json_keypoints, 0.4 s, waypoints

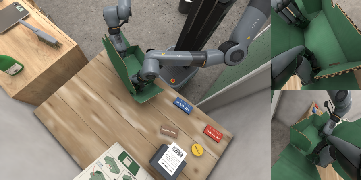R 562 -107 53, 24 -5 -97, 21 98 0, 8, tips 17 35 124, 25 59 125, 6 60 125, -14 62 121. L 609 104 3, 22 34 -91, -26 92 28, 0, tips 12 -29 109, 24 -42 101, 6 -45 64, -14 -43 56. Base. Camera 782 320 754, -20 -27 -94, -76 64 -2
{"right": {"points": [532.5, -101.1, 169.1, 558.8, -121.2, 52.8, 564.8, -93.4, 52.9], "thumb": [16.5, 34.5, 123.9], "index": [24.6, 59.3, 124.8], "middle": [5.6, 59.6, 125.0], "ring": [-13.9, 62.1, 120.7]}, "left": {"points": [582.5, 63.1, 113.0, 606.9, 113.0, 6.1, 612.1, 94.5, 0.6], "thumb": [12.3, -29.3, 109.3], "index": [23.7, -42.0, 101.0], "middle": [5.6, -44.8, 63.6], "ring": [-13.6, -43.5, 55.7]}, "base": [0.0, 0.0, 0.000]}

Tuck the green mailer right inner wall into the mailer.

{"right": {"points": [535.0, -99.7, 167.6, 561.8, -115.9, 51.3, 566.1, -96.3, 51.3], "thumb": [16.5, 40.4, 123.0], "index": [24.4, 53.7, 124.0], "middle": [5.6, 55.0, 124.4], "ring": [-13.7, 54.8, 120.8]}, "left": {"points": [581.2, 71.2, 95.6, 603.4, 120.7, -11.9, 608.6, 102.2, -17.5], "thumb": [20.4, -51.8, 98.9], "index": [22.8, -36.4, 100.0], "middle": [5.6, -44.3, 64.0], "ring": [-13.5, -43.0, 56.0]}}
